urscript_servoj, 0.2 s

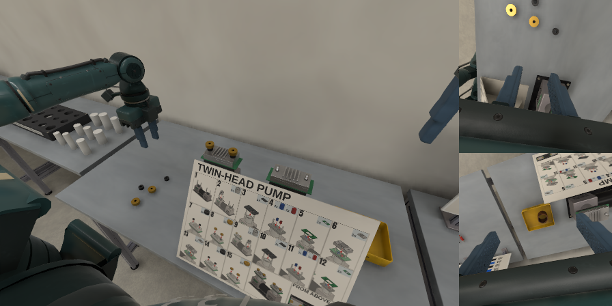R joints 135 35 -103 99 -52 98 -118, 393 -136 477, 0 0 -100, 0 100 0, 110. L joints 98 81 -97 93 91 -91 -74, 416 487 254, 0 0 -100, 100 6 0, 38. Torso joints 452. Base. Head 29 40. Camera 104 41 610, 67 37 -64, 48 -88 0
servoj([2.3537, 0.6081, -1.8043, 1.7223, -0.9117, 1.7098, -2.0573]) # right
rq_move(0) # right
servoj([1.7149, 1.4084, -1.6907, 1.6265, 1.5952, -1.5958, -1.2974]) # left
rq_move(168) # left
set_torso([0.452])
set_base([0.000, 0.000, 0.0000])
set_head([0.4984, 0.6999])

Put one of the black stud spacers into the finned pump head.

servoj([1.6754, 1.4750, -1.6874, 1.5372, 1.5764, -1.5632, -1.4519]) # left
set_base([0.000, 0.000, -0.0002])
